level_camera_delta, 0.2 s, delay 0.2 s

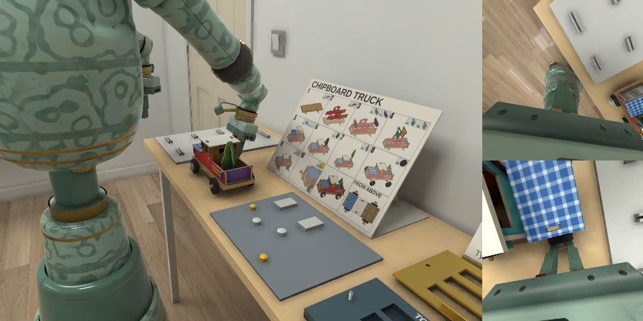R -23 420 1019, -27 95 -13, -44 0 90, 19. L -310 306 1103, -2 100 1, 94 2 -35, 0. Base. Camera 450, 0 39 92, 100 0 0

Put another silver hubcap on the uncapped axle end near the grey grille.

R500498500500500500510 L506507483498506498501 B500500500
